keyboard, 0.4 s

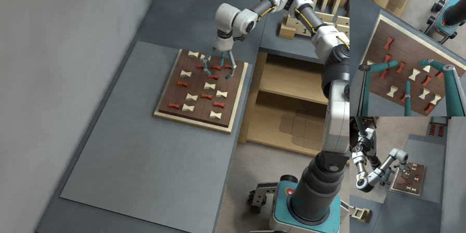R 219 1347 1345, 0 100 0, -28 0 -96, 71, tips 0 -41 199, 37 21 199, -36 21 200. Base. Camera 2259, 2 78 63, 100 -2 0

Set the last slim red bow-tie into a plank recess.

> a4 r3 s5
